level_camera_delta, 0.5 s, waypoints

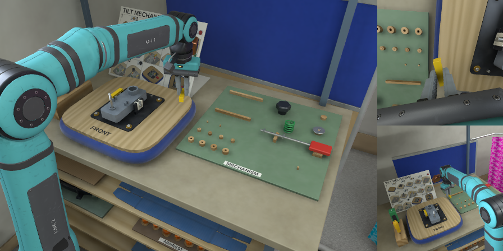R -28 597 930, 0 100 0, -98 1 21, 14. Base. Camera 739, -1 63 78, 100 1 0

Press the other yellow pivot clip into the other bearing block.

R363492502500532501494 B500500500
